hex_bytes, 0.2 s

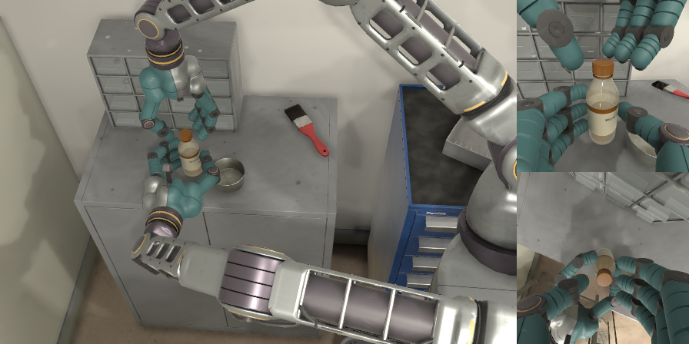R -248 1107 1018, 0 100 0, 93 0 37, 50, tips 0 -40 232, 37 38 234, 0 38 234, -37 38 234. L -245 1217 1008, 14 19 97, 99 0 -14, 51, tips 0 40 232, 37 -37 234, 0 -39 234, -37 -39 234. Camera 1317, -4 79 61, 100 5 0

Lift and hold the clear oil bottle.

8047FC843800800800C0A800800800800800800800800800800800800800801800800800800D25800800800800800800800800800800800800
